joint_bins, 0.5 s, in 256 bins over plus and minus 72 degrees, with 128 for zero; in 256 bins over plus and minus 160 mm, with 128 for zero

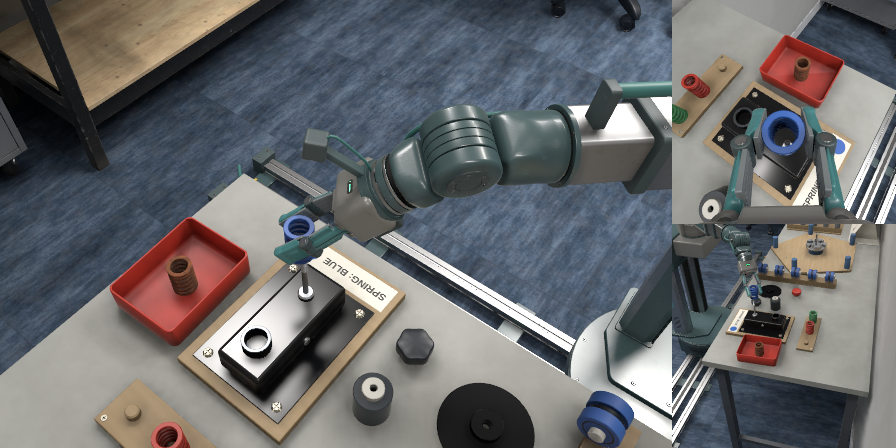R joints 43 95 61 61 -13 -47 -163, 574 -536 187, 43 -62 -65, -82 -57 0, 34. Torso joints 558. Camera 902 -216 782, -49 -38 -78, -61 79 0

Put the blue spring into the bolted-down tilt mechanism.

128 125 127 127 127 131 129 58 128
